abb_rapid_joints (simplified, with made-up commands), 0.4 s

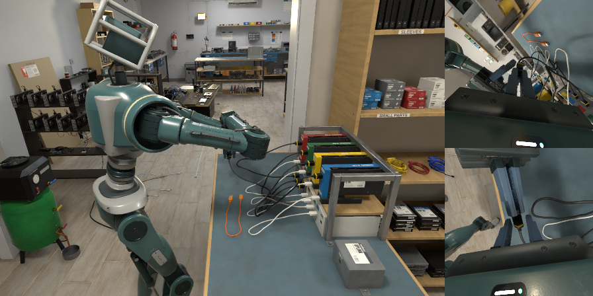R joints 74 38 -86 113 70 -70 18, 440 -63 967, 20 29 -94, 84 -55 1, 30. L joints 68 14 -93 48 -21 83 -73, 456 -37 966, -54 -81 -22, 74 -34 -58, 7. Torso joints 461. Base. Camera -246 -1049 1514, 51 77 -39, 83 -56 -3
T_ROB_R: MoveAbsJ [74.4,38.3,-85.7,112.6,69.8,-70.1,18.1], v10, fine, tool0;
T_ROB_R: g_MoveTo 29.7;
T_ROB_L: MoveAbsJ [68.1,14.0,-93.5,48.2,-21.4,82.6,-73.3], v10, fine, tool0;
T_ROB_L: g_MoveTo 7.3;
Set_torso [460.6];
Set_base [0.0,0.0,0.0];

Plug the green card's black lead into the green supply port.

T_ROB_R: MoveAbsJ [69.4,44.9,-83.9,117.9,63.4,-59.0,18.2], v80, fine, tool0;
T_ROB_L: MoveAbsJ [71.8,13.3,-102.8,47.9,-12.2,81.8,-29.6], v100, fine, tool0;
T_ROB_L: g_MoveTo 0.4;
